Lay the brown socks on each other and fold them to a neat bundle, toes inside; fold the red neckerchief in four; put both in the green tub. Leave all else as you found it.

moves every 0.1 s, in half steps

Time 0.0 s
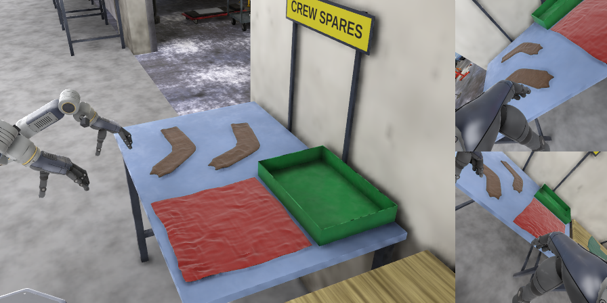C531 R377681505500600500591500542096t515488623i521606624m504606625r487607622l472604602e313669539 L389702595500600500409500458096t515512623i521394624m504394625r487393622l472396602e298690582

R498500498 L498498498
B502502499
B507506495
B514512490
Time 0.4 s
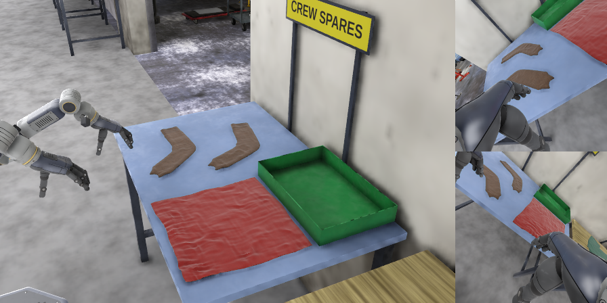C531 R377681505500600500591500541096t515488623i521606624m504606625r487607622l472604602e313669541 L390702595500600500409500459096t515512623i521394624m504394625r487393622l472396602e299690584

B522519485
B528524481
R500498508 B534529477
B539533474
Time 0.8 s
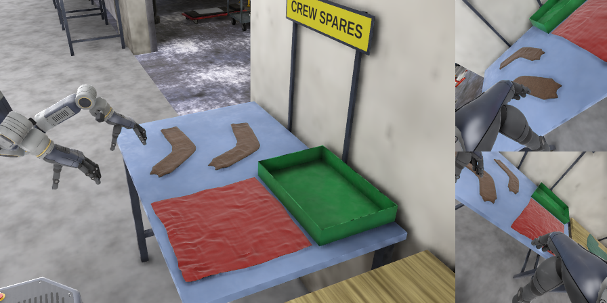C531 R383681513500600500593500536096t515488623i521606624m504606625r487607622l472604602e321669552 L401702603500600500407500464096t515512623i521394624m504394625r487393622l472396602e310690596

L498500500 B544537471
B547539469
B549541467
B551543465
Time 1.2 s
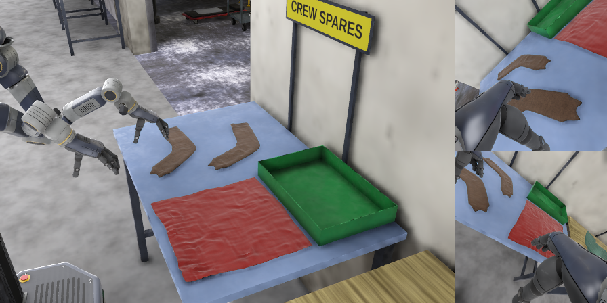C531 R396681529500600500597500525096t515488623i521606624m504606625r487607622l472604602e336669571 L423702616499600500403499474096t515512623i521394624m504394625r487393622l472396602e329690616

B552543465
B552543466
B550541467
B547539468
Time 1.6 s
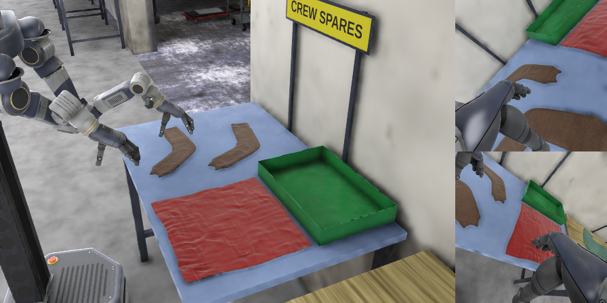C531 R410681542500600500599500515096t515488623i521606624m504606625r487607622l472604602e355669591 L446702626499600500401499485096t515512623i521394624m504394625r487393622l472396602e352690636

B544537470
B540534473
B534529477
B528524481
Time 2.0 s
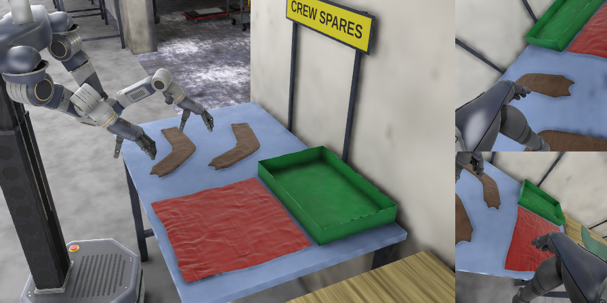C531 R421681551500600500600500507096t515488623i521606624m504606625r487607622l472604602e371669605 L464703631499600500400499493096t515512623i521394624m504394625r487393622l472396602e372690650

B522519485
B515513489
B508507494
hold
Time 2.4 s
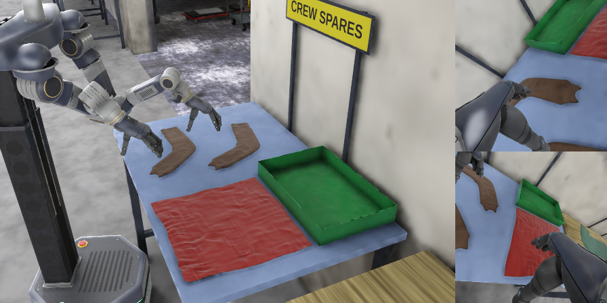C531 R424681554500600500600500504096t515488623i521606624m504606625r487607622l472604602e378669610 L470702633499600500400499496096t515512623i521394624m504394625r487393622l472396602e380690655

hold
hold
hold
hold
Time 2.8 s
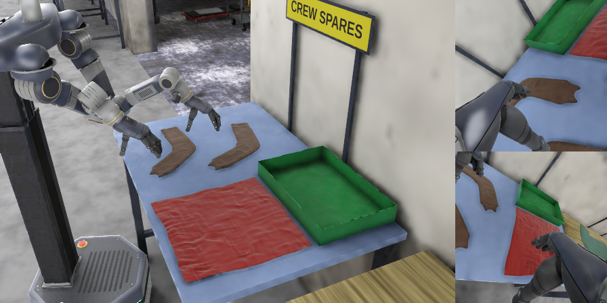C531 R424681553500600500600500504096t515488623i521606624m504606625r487607622l472604602e377669610 L469702632500600500400500496096t515512623i521394624m504394625r487393622l472396602e380690655

hold
hold
hold
hold
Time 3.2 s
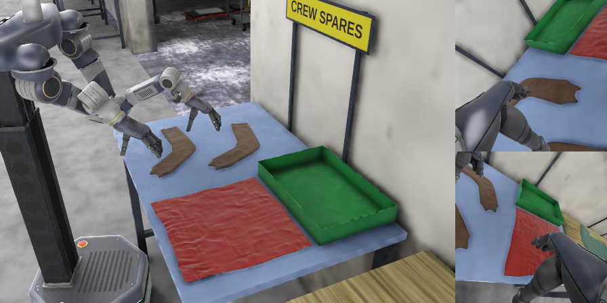C531 R424681554500600500600500504096t515488623i521606624m504606625r487607622l472604602e377669610 L470702632500600500400500495096t515512623i521394624m504394625r487393622l472396602e380690655

L502498498
L514494493498504498500
L527488487496506496500e529488513
L541482486494508496500e541480526
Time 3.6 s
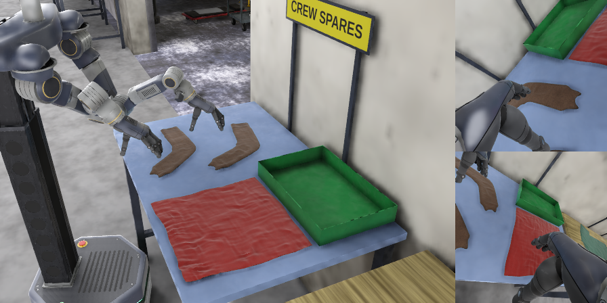C531 R424681553500600500600500504096t515488623i521606624m504606625r487607622l472604602e378669610 L474701630501600498400501499096t515512623i521394624m504394625r487393622l472396602e383689656

L556478491494510496500e552472534
L564478501494510494500e558464543
L569480521494508496500e559456555
L572482547e557448568
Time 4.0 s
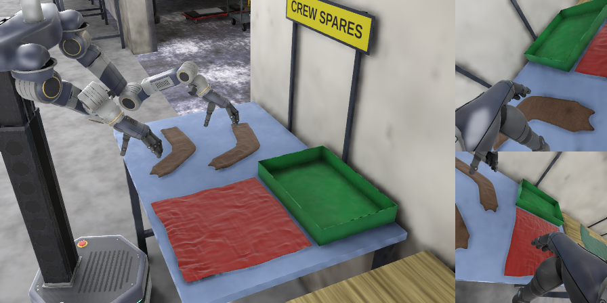C531 R424681553500600500600500504096t515488623i521606624m504606625r487607622l472604602e377669610 L489696632503600494400503506096t515512623i521394624m504394625r487393622l472396602e396681666

L569488575500498498500e550442580
L563494605502492500500e540436588
L554496634502486502500e530432593
L543498650504480504500e516434589
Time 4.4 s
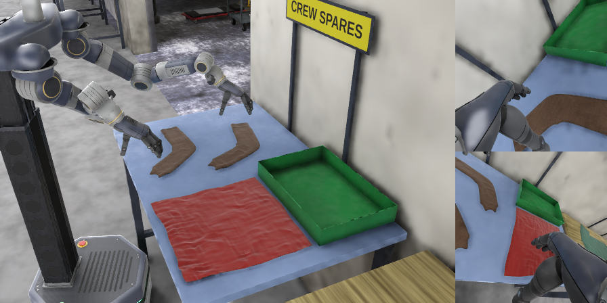C531 R424681554500600500600500504096t515488623i521606624m504606625r487607622l472604602e377669610 L503696658502600496400501498096t515512623i521394624m504394625r487393622l472396602e405667685

L529498657504478504500e506438580
L517494649504478502500e497444568
L506492630504480500500e494454554
L500492596504484500500e494466538
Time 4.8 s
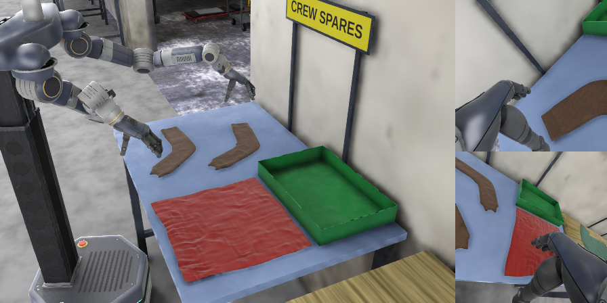C531 R424681554500600500600500504096t515488623i521606624m504606625r487607622l472604602e377669610 L507695687500600499401500483096t515512623i521394624m504394625r487393622l472396602e404655700

L497494556502490500500e497480520
L497496520502496500500
hold
hold
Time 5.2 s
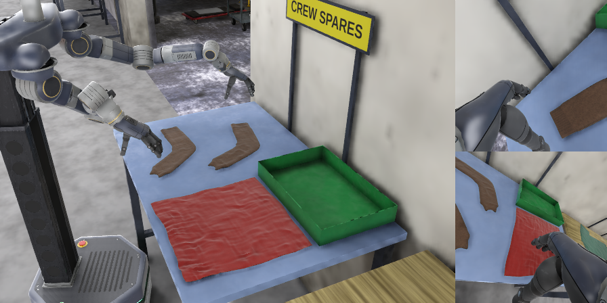C531 R424681554500600500600500504096t515488623i521606624m504606625r487607622l472604602e377669610 L506695694500600500402500479096t515512623i521394624m504394625r487393622l472396602e404652703

hold
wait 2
L496496496
hold
L496496496
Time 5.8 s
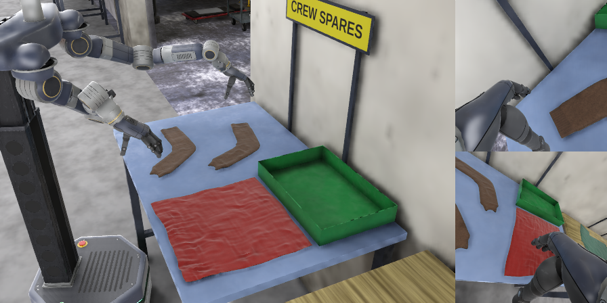C531 R424681554500600500600500504096t515488623i521606624m504606625r487607622l472604602e377669610 L506694694500600500402500479096t515512623i521394624m504394625r487393622l472396602e403653703

hold
hold
hold
R500498498 L498498498
R508496500500498498500
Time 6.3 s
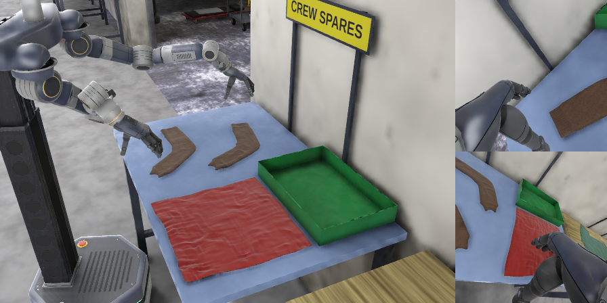C531 R425681554500600500600500504096t515488623i521606624m504606625r487607622l472604602e377669610 L506694694500600500402500479096t515512623i521394624m504394625r487393622l472396602e403653703

R516492503500494494500
R526486505500492490500e512504493
R534478506501490488500e518506489
R542474508501488484500e519504485
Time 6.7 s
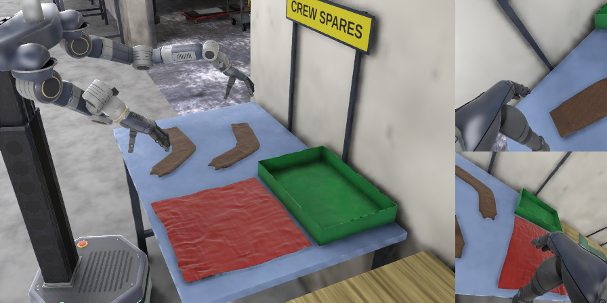C531 R430678555506600500599494510096t515488623i521606624m504606625r487607622l472604602e380669608 L506694694500600500402500479096t515512623i521394624m504394625r487393622l472396602e403653703

R551468512499486482500e521504485
R557462515499482480500e527504483
R561456519497478478500e529504479
R563452523497476476500e529506475
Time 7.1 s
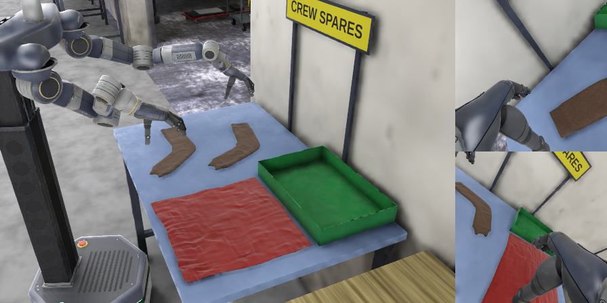C531 R444670559521598501595480524096t515488623i521606624m504606625r487607622l472604602e386670604 L506694694500600500402500479096t515512623i521394624m504394625r487393622l472396602e403653703

R563448529497474476500e531508471
R561446531495472476500e533506469
R560446535495470476500e532506465
R556446542493466476500e532508459
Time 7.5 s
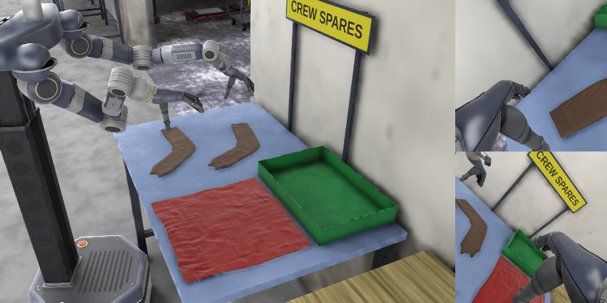C531 R461656568539592504581464547096t515488623i521606624m504606625r487607622l472604602e393671597 L506694694500600500402500479096t515512623i521394624m504394625r487393622l472396602e403653703

R550450546491464480500e534508452
R544458548491464482500e534508450
R538466550491464484500e530508447
R532474553489464488500e528506445
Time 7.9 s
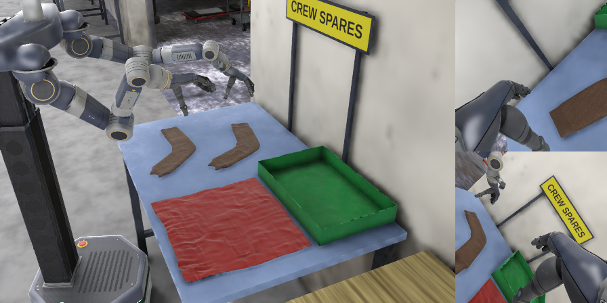C531 R471647580548588509559461570096t515488623i521606624m504606625r487607622l472604602e401673586 L506694694500600500402500479096t515512623i521394624m504394625r487393622l472396602e403653704

R526480555490464492500e528504445
R521484559494468496500e526502445
R517486563496474498500e522498449
R515488567496478500500e522494453
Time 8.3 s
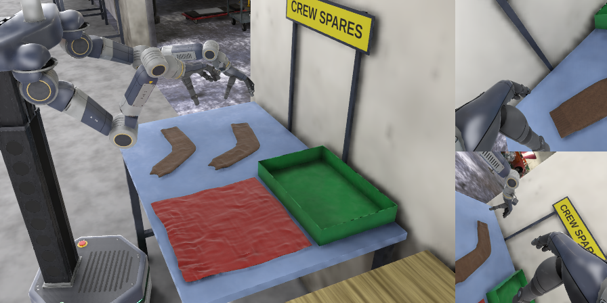C531 R476644594547587514541465584096t515488623i521606624m504606625r487607622l472604602e407673574 L506694694500600500402500479096t515512623i521394624m504394625r487393622l472396602e403653704

R513490573498482502500e522490457
R511492576500486504500e522486459
R507496576502492506500e520484463
R503502574502494508500e520482465
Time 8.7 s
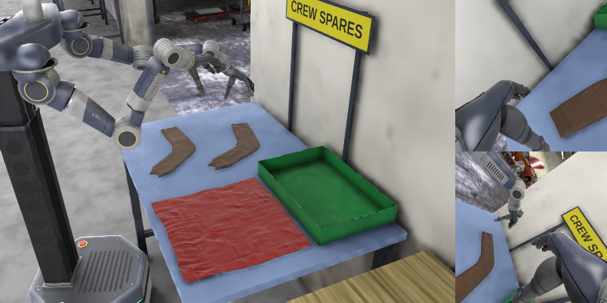C531 R479644611541590517534468588096t515488623i521606624m504606625r487607622l472604602e412670565 L506694694500600500402500479096t515512623i521394624m504394625r487393622l472396602e403653704

R501514570500496510500e520482463
R503526562501500512500e518480463
R502536554499502512500e516480465
R502544544499504514500e514480465
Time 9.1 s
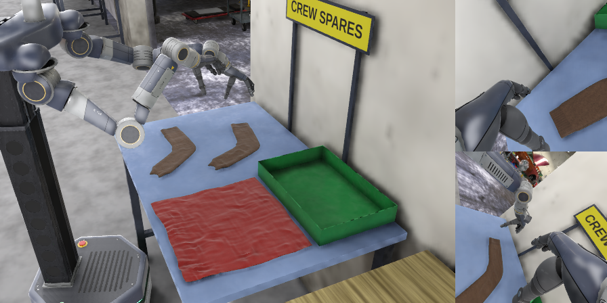C531 R479651625531594515537473589096t515488623i521606624m504606625r487607622l472604602e416665557 L506694694500600500402500479096t515512623i521394624m504394625r487393622l472396602e403653704

R503552532499506516500e512480465
R505558522497508516500e512478465
R507562514495510516500e511478467
R508564504497512516500e511480469
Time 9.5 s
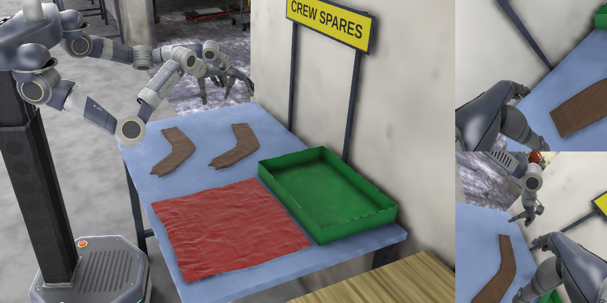C531 R481665629520598510546482587096t515488623i521606624m504606625r487607622l472604602e418660550 L506694694500600500402500479096t515512623i521394624m504394625r487393622l472396602e403653704

R508564494497514516500e507482470
R509562488495514514500e507480474
R509560484495514512500e507480476
R509556478497514512500e505484476
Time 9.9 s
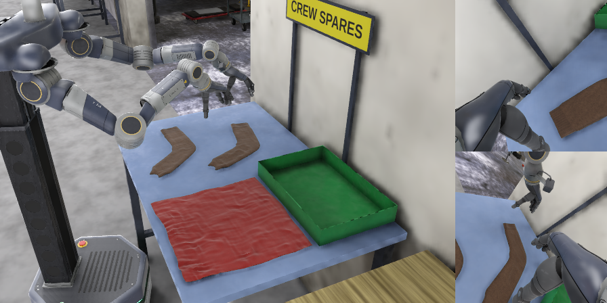C531 R483679626509599505557491582096t515488623i521606624m504606625r487607622l472604602e420656543 L506694694500600500402500479096t515512623i521394624m504394625r487393622l472396602e403653704

R509552474496514510500e503486480
R511546473496514508500e503486484
R509540476496512508500e503484486
R507534476496512506500e501488488
